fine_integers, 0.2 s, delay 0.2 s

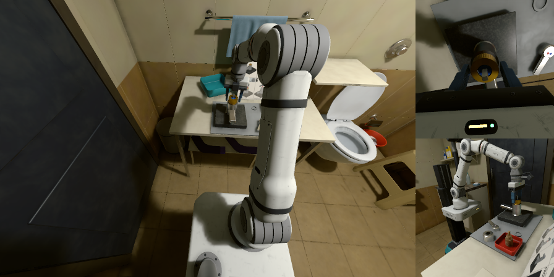R 629 58 145, 0 1 -100, -13 -99 -1, 58. Base. Camera -3 155 622, 59 4 -80, 7 -100 0
62923,5795,14451,-31289,1997,-16,5825,0,0,0

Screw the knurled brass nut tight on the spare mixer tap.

62999,5809,14371,-31296,1833,-14,1825,-4,2,0
